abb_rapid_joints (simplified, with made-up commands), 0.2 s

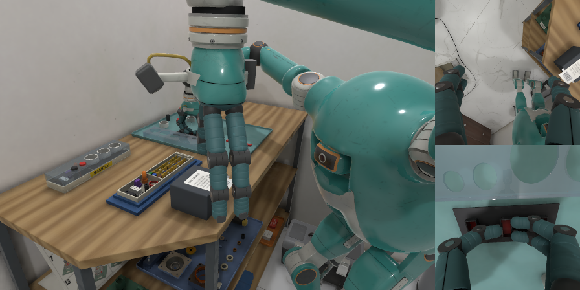R joints 99 110 -85 101 103 -73 53, 438 -511 11, -1 -1 -100, 76 -64 0, 12, tips 0 -16 129, 12 13 130, -12 13 130. L joints 156 75 -102 83 -59 103 -51, 522 263 288, 0 0 -100, 0 -100 0, 126, tips 0 75 145, 12 -74 147, -12 -74 147. Torso joints 354. Base. Camera 593 555 462, -22 -88 -42, -97 23 3
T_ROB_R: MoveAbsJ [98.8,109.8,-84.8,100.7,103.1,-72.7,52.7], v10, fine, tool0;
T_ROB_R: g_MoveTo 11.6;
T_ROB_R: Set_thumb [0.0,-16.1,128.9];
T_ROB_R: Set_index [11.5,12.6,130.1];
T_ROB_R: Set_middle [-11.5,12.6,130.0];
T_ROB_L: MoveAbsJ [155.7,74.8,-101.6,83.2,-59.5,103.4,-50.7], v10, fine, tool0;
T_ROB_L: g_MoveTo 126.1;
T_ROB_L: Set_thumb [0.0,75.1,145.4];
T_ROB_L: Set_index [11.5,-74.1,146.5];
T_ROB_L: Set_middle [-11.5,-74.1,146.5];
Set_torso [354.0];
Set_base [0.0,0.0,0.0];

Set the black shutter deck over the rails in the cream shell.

T_ROB_R: MoveAbsJ [99.3,110.2,-84.1,100.7,103.4,-73.9,52.6], v40, fine, tool0;
T_ROB_R: g_MoveTo 0.0;
T_ROB_R: Set_thumb [0.0,-11.1,126.9];
T_ROB_R: Set_index [11.5,9.1,128.5];
T_ROB_R: Set_middle [-11.5,9.1,128.4];
Set_base [-0.1,0.1,0.0];
